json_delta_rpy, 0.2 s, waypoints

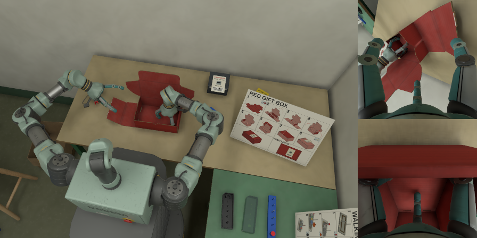R 531 -66 779, -2 5 -100, -89 45 4, 84, tips 0 -50 147, 43 25 147, -43 25 146. L 507 221 904, 4 -71 -70, -4 70 -71, 142, tips 0 81 147, 71 -41 146, -71 -41 147. Base. Camera -199 -277 2163, 47 10 -88, 21 -98 0

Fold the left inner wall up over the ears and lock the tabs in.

{"right": {"position": {"x": 0.2, "y": -0.8, "z": -13.5}, "rotation": {"roll": 1.3, "pitch": -0.8, "yaw": -0.1}, "grip": 0.58, "thumb": {"thumb_x": 0.0, "thumb_y": -2.4, "thumb_z": 0.0}, "index": {"index_x": -6.3, "index_y": -0.9, "index_z": 1.5}, "middle": {"middle_x": -0.3, "middle_y": 0.2, "middle_z": 0.0}}, "left": {"position": {"x": 0.6, "y": 23.2, "z": -38.6}, "rotation": {"roll": -9.4, "pitch": -0.6, "yaw": 0.6}, "thumb": {"thumb_x": 0.0, "thumb_y": 0.2, "thumb_z": 0.0}, "middle": {"middle_x": 0.1, "middle_y": 0.0, "middle_z": 0.1}}}
